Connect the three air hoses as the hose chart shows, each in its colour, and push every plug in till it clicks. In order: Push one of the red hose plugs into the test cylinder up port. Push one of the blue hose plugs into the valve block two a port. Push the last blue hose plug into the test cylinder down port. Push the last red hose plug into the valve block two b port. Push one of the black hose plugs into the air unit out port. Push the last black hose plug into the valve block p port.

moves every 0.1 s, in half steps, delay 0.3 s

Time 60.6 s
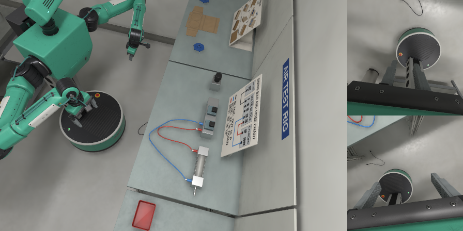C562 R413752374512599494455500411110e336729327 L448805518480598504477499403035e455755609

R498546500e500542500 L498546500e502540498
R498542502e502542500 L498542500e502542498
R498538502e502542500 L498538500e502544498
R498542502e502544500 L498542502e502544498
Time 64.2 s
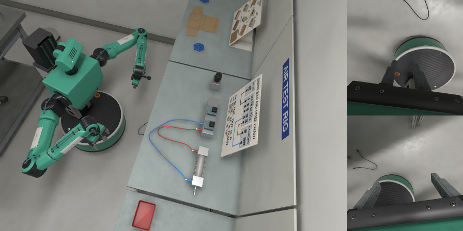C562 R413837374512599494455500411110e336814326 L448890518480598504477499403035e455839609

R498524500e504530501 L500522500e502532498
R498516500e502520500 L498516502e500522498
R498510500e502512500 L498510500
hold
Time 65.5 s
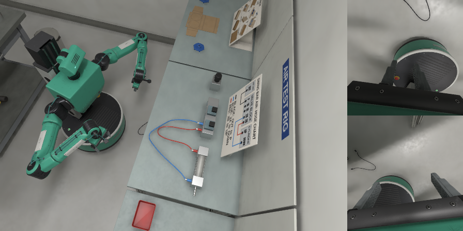C562 R413846374512599494455500411110e336825327 L448900518480598504477500403035e455850609

L526582513500476492500
L530592514500472490500
L532596514500472490500
L534596515500472490500
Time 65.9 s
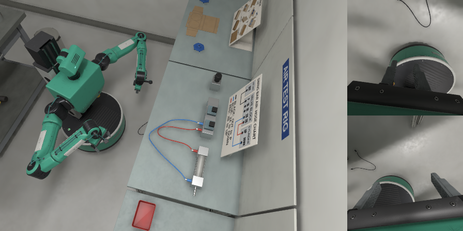C562 R413847374512599494455501411110e336825327 L451910519482598502486499401035e452851611

L532596514500470490500
L532596514500470490500
L534596515500472488500e506522489
L534596515502472488500
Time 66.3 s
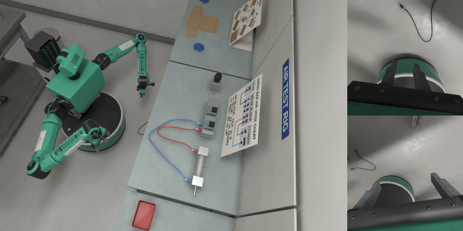C562 R413846374512599494455501411110e336825327 L459933522489599499510500400035e450855612

L532596516502472490500
L532596516502470490500
L532596516504470491500
L533596517504472491500
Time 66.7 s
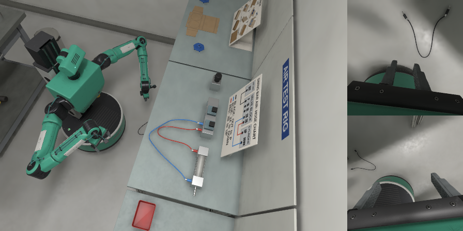C562 R413847374512599494455501411110e336824327 L466954526497600499531500405035e451861610

L533596517504472491500
L532594516506470491500e511550465
L532594516506470491500e511550461
L533594517506472491500
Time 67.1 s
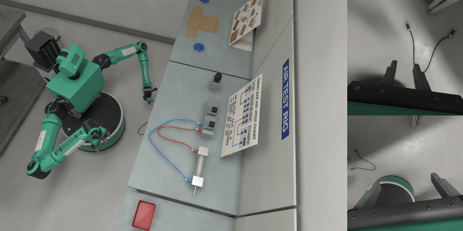C562 R413847374512599494455501411110e336824327 L473976529503600502551500414035e452870606

L531596518505472493500
L532596516505472493500
L532596516507472493500
L532592516507472493500e501560443
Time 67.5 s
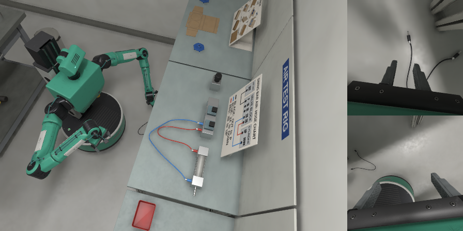C562 R413847374512599494455501411110e336824327 L480997533507599507569500427035e454881598

L528584515507474493500
L524570513505478493500
L517550509503484496500
L511530506502490498500
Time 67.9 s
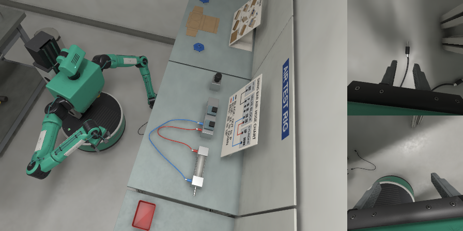C562 R413847374512599494455500411110e336824327 L487999536509599514582501443035e454895587

L504512503502496498500
hold
hold
hold
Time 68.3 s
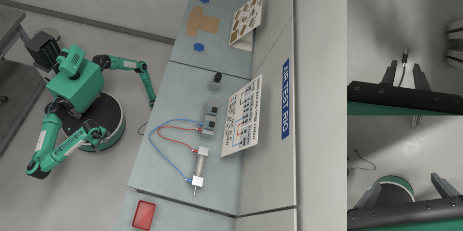C562 R413847374512599494455500411110e336824327 L490999538509598518588500453035e452903579

hold
hold
L502500500
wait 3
L500506500
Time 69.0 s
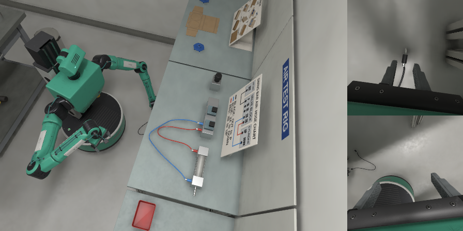C562 R413847374512599494455500411110e336824327 L490999538510598518588500453035e452903579

L500516502500500500496
L500532502
L501542504500500498497
L501548504
L501546504e492530458
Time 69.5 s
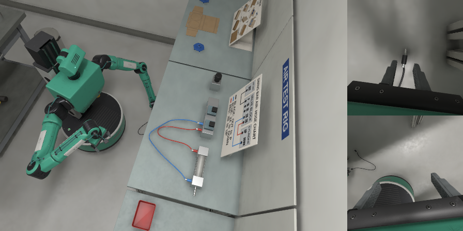C562 R413847374512599494455500411110e336824327 L491999538510598518588500453035e452904578

L500540502e495524460
L502528500
L500518500
L500510500
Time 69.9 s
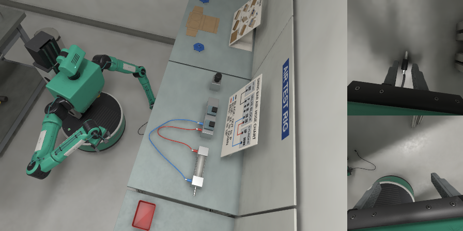C562 R413847374512599494455500411110e336824327 L491999539510598519588500453029e449911570

hold
hold
hold
hold
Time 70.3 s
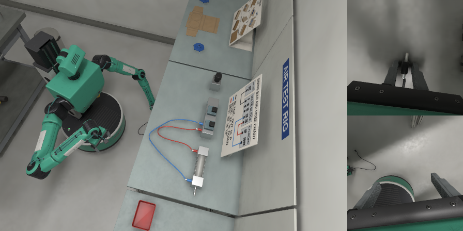C562 R413847374512599494455501411110e336824327 L491999539510598519588500453029e449913566

L500508500502500500471
hold
L497508504500500500500
hold
hold
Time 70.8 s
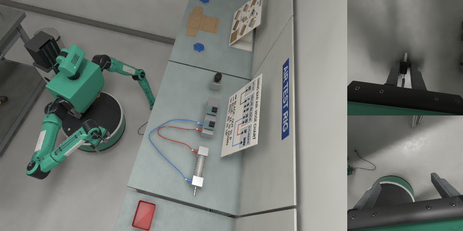C562 R413847374512599494455501411110e336825327 L492999539511598519588500453014e449913565

hold
L493500503
L493488503
L492464500500502500500
L493440497500506500500
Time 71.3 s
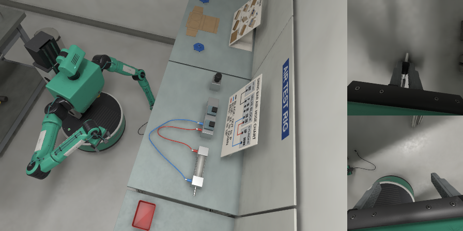C562 R413847374512599494455501411110e336825327 L492999539511598519588499453013e449914565

L485422491502512500500
L476408485502518500500e519442561
L472400485500522500500e519438561
L473396481500524500500e514438556
